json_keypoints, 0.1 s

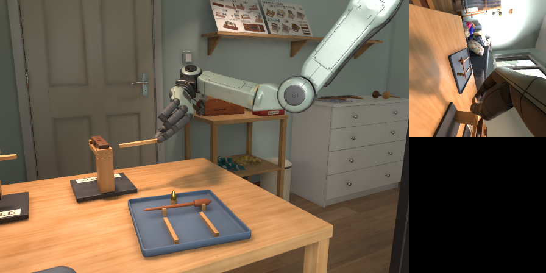R 670 -104 937, 67 33 -67, -33 93 13, 1, tips 20 43 148, 22 72 149, 9 54 76, -14 51 67. Base. Camera 641 797 1124, -10 -97 -20, -99 10 0
{"arm": {"points": [589.9, -144.0, 1016.7, 673.3, -114.0, 935.1, 666.3, -94.3, 937.9], "thumb": [19.6, 42.7, 148.4], "index": [21.6, 72.0, 149.3], "middle": [8.5, 53.8, 75.5], "ring": [-13.6, 51.3, 67.5]}, "base": [0.0, 0.0, 0.000]}

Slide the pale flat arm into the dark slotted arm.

{"arm": {"points": [612.9, -170.5, 1019.2, 696.3, -138.7, 938.4, 689.4, -120.1, 941.0], "thumb": [21.4, 55.0, 144.4], "index": [23.3, 60.5, 145.5], "middle": [8.5, 53.4, 76.2], "ring": [-13.6, 51.4, 67.4]}, "base": [0.1, 0.0, 0.000]}
